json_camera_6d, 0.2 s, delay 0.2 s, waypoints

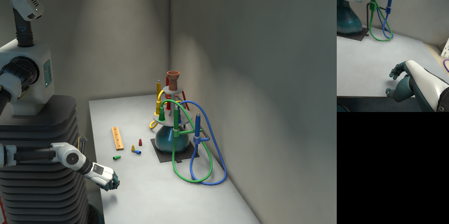R -246 292 1343, 2 71 70, 100 5 -7, 32, tips 15 23 124, 23 71 125, 7 71 126, -10 41 66, -22 39 60. Base. Camera 922, 1 -90 -44
{"arm": {"position": [-0.246, 0.292, 1.343], "rotation": [0.084, -0.700, 0.709, 0.996, 0.047, -0.071], "gripper": 0.032, "thumb": [0.015, 0.023, 0.124], "index": [0.023, 0.071, 0.125], "middle": [0.007, 0.071, 0.126], "ring": [-0.010, 0.041, 0.066], "little": [-0.022, 0.039, 0.060]}, "base": [0.000, 0.000, 0.000]}

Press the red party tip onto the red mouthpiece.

{"arm": {"position": [-0.246, 0.292, 1.344], "rotation": [0.088, -0.705, 0.704, 0.996, 0.055, -0.069], "gripper": 0.032, "thumb": [0.016, 0.023, 0.125], "index": [0.023, 0.071, 0.125], "middle": [0.007, 0.071, 0.126], "ring": [-0.010, 0.041, 0.066], "little": [-0.022, 0.039, 0.060]}, "base": [-0.014, 0.032, 0.134]}
